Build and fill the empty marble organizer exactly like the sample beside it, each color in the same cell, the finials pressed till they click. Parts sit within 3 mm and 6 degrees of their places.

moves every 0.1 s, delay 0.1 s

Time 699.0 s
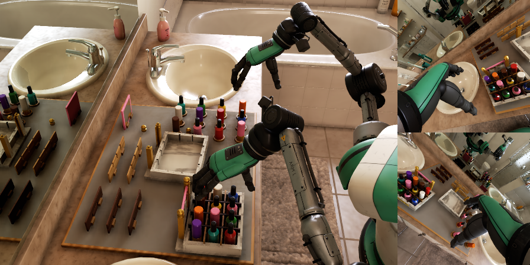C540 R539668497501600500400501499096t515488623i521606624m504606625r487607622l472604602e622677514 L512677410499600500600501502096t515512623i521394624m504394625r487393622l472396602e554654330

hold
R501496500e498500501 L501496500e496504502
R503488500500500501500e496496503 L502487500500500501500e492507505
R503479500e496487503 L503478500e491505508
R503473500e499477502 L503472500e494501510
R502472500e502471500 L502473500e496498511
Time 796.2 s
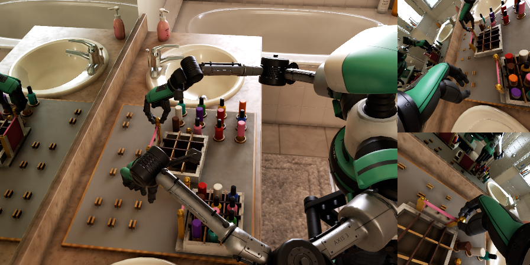C540 R464715519496600502402496517009t515533624i524558625m506557625r490543556l478542551e561692557 L467696422499600500539501408014t515468624i524439625m506439626r490460566l479460559e541677358

R500505500t502511497
R500506500
hold
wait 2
R500507500t503519493i498491497m500492496r500500501
R500510500t504529487i497486494m499487493
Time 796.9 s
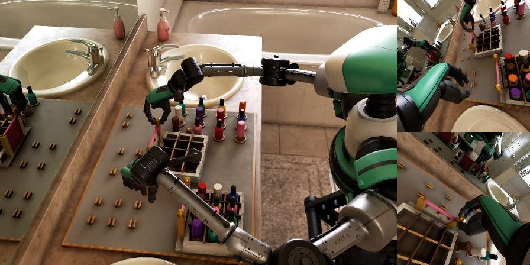C540 R464716519495600502402495517009t515533624i524558625m506557625r490543556l478542551e562693557 L467696421499600500539501408014t515468624i524439625m506439626r490460566l479460559e541677358

R500512500t504531486i497485494m499485493
R500514500r500500499
R500515500m499485492
R499516500
hold
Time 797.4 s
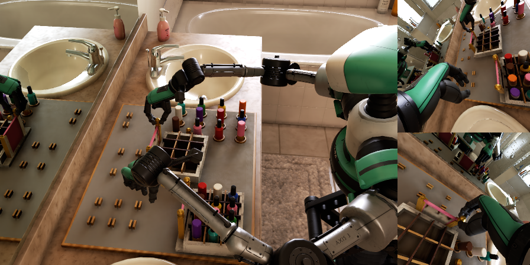C540 R464716519494600502402494517007t515535623i523557625m506557625r490543556l478542551e562693557 L468695421499600500539501408014t515468624i524439625m506439626r490460566l479460559e541677358

hold
hold
R499510501
R499504501
R499500501
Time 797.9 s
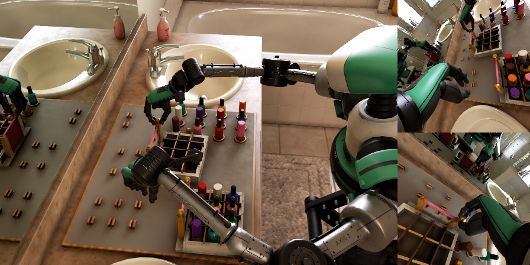C540 R464716519494600502402494517007t515535623i523557625m506557625r490543556l478542551e562693557 L468696421499600500539501408014t515468624i524439625m506439626r490460566l479460559e541677358

R500496500
R500496500
R500497500
hold
R500499500
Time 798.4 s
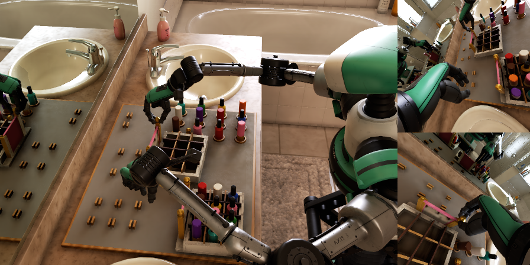C540 R464715519496600502402496517007t515535623i523557625m506557625r490543556l478542551e561693556 L467696422499600500539501408014t515468624i524439625m506439626r490460566l479460559e541677358

R500499500500499500500
hold
hold
R500502500
R500504500
hold
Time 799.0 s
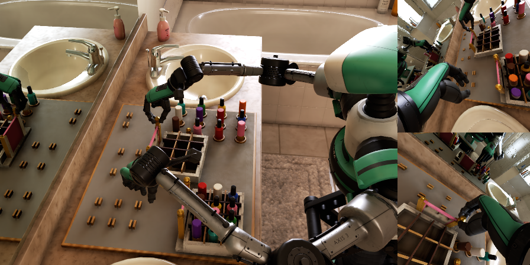C540 R464715519496600502401495516007t515535623i523557625m506557625r490543556l478542551e561693557 L467696422499600500539501408014t515468624i524439625m506439626r490460566l479460559e541677358

hold
hold
hold
Rt503523491i498488495m500488494
Rt501508498i499496499m500496499
Rt500499500i500501500m500501500
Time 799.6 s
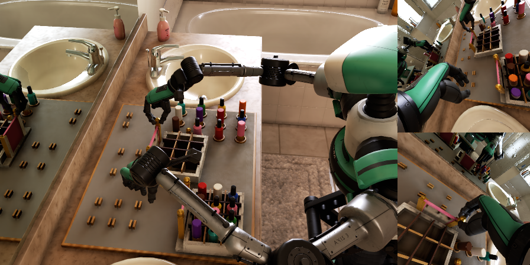C540 R464716519496600502401496516007t515535623i523557625m506557625r490543556l478542551e561693557 L467696422499600500539501408014t515468624i524439625m506439626r490460566l479460559e541677358

Rt500499500i500501500
Rt500499500i500502500m500502500
Rt500499500i500502500m500503500
Rt500496500i500506500m500507500r500499501l500499501
Rt500493500i500507500m500508500r500500503l500500503
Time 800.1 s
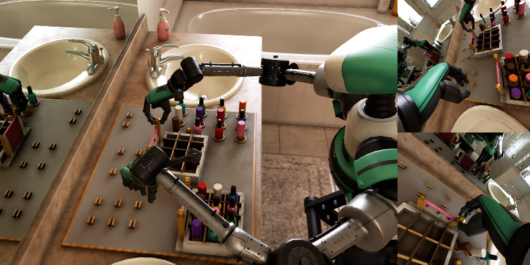C540 R464716519496600502401496516013t515532624i523560625m506560625r490543556l478542551e561693557 L467696422499600500539501408014t515468624i524439625m506439626r490460566l479460559e541677358

Rt500495500r500499504l500499503
Rr500498507l501498506
R501499500
R501493500r500499505l500500503
R500486500r500500502l500500502
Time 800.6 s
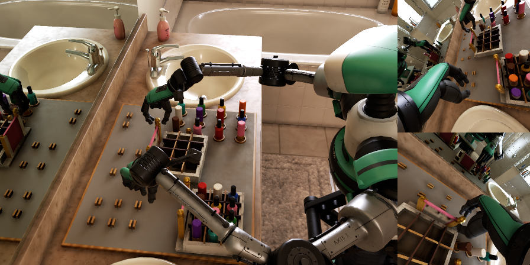C540 R464716519496600502401496516026t515526624i523567625m506567625r490540563l479539557e561693557 L467696422499600500539501408014t515468624i524439625m506439626r490460566l479460559e541677358

R500479500t500501500
R500476500r500500501
R500483500
hold
R501500500
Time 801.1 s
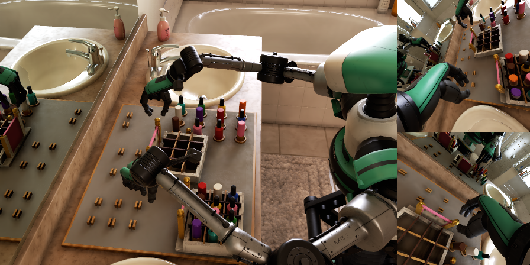C540 R464707519496600502401495516025t515527624i523567625m506568625r490540566l478539559e560689556 L467696422499600500539501408014t515468624i524439625m506439626r490460566l479460559e541677358

hold
Rt501500500i500501500
Rt515505500i501513501m501505502r500500501
Rt539524492i503539497m501526504r500498514l501498505
Rt548543477i503555486m500557496r496523546l497507529
Rt534556462i502557473m498568482r493575547l487543544
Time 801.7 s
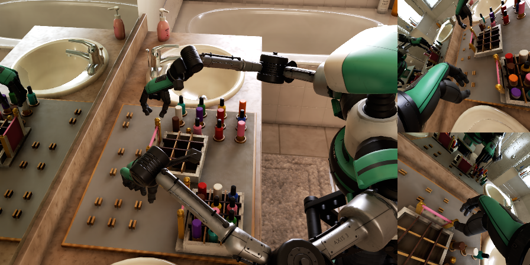C540 R464707519496600502401496516032t534534624i525584626m507577628r490539571l479538561e560689556 L467696422499600500539501408014t515468624i524439625m506439626r490460566l479460559e541677358

Rt501555458i500532481m498555473r492603510l479578521
R500499500t488535473i500514489r496577483l485572494
Rt487516488i500506493m499509491l496540481
Rt494505497m499502497r500508492l500511491
R500501500500500501500i500503496l501504496
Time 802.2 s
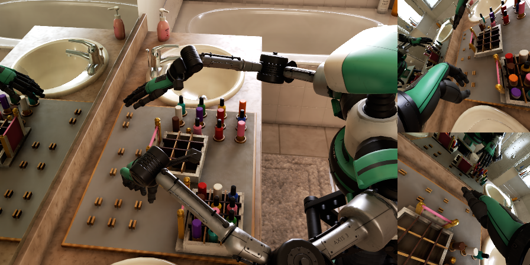C540 R464707519496600502401496516029t558602575i527640601m505652603r482642600l460619589e560689556 L467696422499600500539501408014t515468624i524439625m506439626r490460566l479460559e541677358

R497506500501501507500i500502498m500501499
R494513499502501512500
R493516499503500515500e513512510
R493516499503500516500
R493516499502500516500
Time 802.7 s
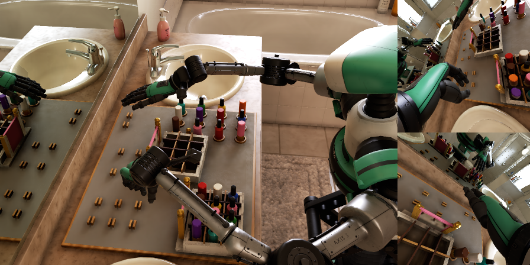C540 R462711519482598504403481517030t556604575i527644597m504653602r482645597l461623585e563693558 L467696422499600500539501408014t515468624i524439625m506439626r490460566l479460559e541677358

R493517499502500515500
R494516499503500514500
R495513499502500513500
R497507499501500508500
hold
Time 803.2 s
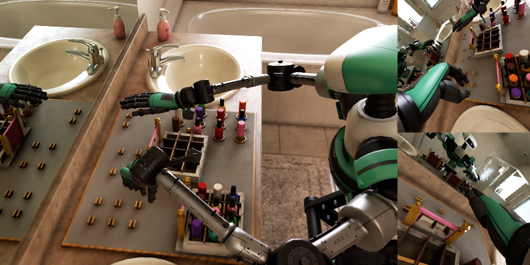C540 R457719519456590509412455515030t556604575i527644597m504653602r482645597l461623585e569701561 L467696422499600500539501408014t515468624i524439625m506439626r490460566l479460559e541677358

hold
R500500500
hold
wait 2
R500513500
R500526500
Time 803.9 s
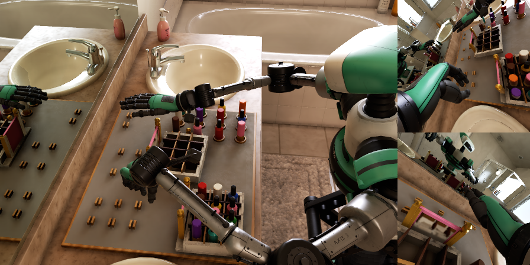C540 R457720519454588509413453515030t556604575i527644597m504653602r482645597l461623585e569702561 L467696422499600500539501408014t515468624i524439625m506439626r490460566l479460559e541677358

R500527500
R500518500
R500511500
R501508500e501499501
R501507500
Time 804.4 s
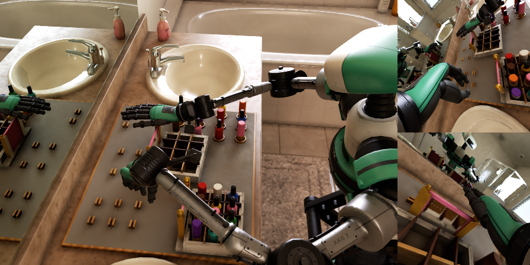C540 R456730519454588509413453515030t556604575i527644597m504653602r482645597l461623585e571706560 L467696422499600500539501408014t515468624i524439625m506439626r490460566l479460559e541677358

R500507500
R500509499
R500510499
R501512500
R501514500
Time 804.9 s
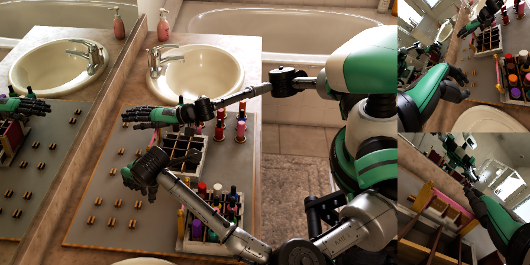C540 R456732519454588509413453515030t556604575i527644597m504653602r482645597l461623585e571706560 L467696421499600500539501408014t515468624i524439625m506439626r490460566l479460559e541677358

hold
hold
hold
R500515501
hold
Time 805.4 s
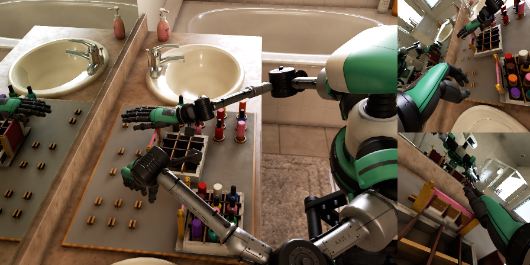C540 R457732519455589508413454515030t556604575i527644597m504653602r482645597l461623585e571706560 L467696421499600500539501408014t515468624i524439625m506439626r490460566l479460559e541677358

R500515501
hold
hold
R501516501
R501517501
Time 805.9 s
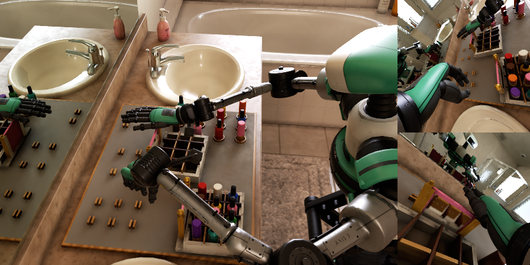C540 R456733518455589509412454515030t556604575i527644597m504653602r482645597l461623585e571706559 L467696421499600500539501408014t515468624i524439625m506439626r490460566l479460559e541677358

hold
hold
R500517501
R500518501
hold
